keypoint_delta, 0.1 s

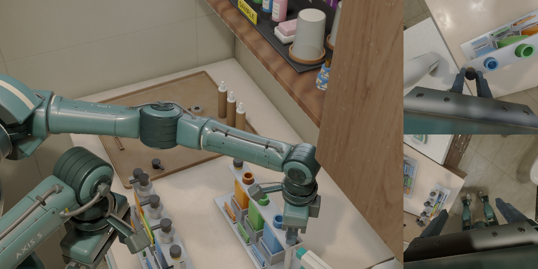R -162 709 472, 0 100 0, -39 0 -92, 110. L 174 916 690, 0 100 0, 20 0 98, 25. Base. Camera 1063, -1 67 74, 100 2 0

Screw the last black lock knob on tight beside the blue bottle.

R501500500 L501502501501500489499499507 B500500500
